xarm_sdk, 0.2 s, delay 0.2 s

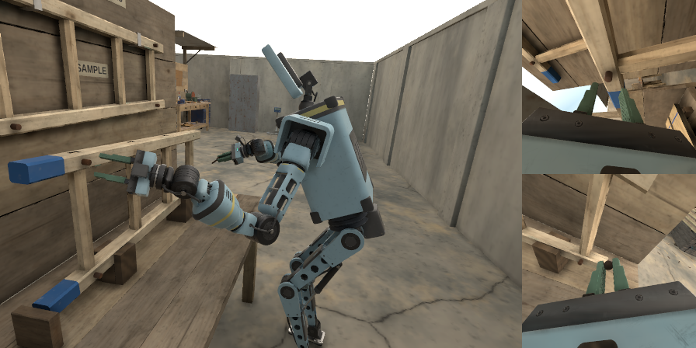R 547 -42 272, 90 24 -36, 40 -74 53, 14. L 465 752 415, 85 50 20, -9 49 -86, 38. Base. Camera -149 1295 620, 32 -91 -27, -94 -34 6
right.set_servo_cartesian([547.3, -42.1, 272.0, 123.8, -50.1, 77.5])
right.set_gripper_position(110)
left.set_servo_cartesian([464.9, 752.0, 414.8, -77.2, 27.5, -53.7])
left.set_gripper_position(297)
base.move(0.0, 0.0, 0.0)

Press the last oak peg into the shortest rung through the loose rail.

right.set_servo_cartesian([555.9, 13.4, 354.8, 86.9, -36.7, 116.1])
right.set_gripper_position(2)
left.set_servo_cartesian([449.8, 752.8, 414.7, -76.6, 28.2, -53.4])
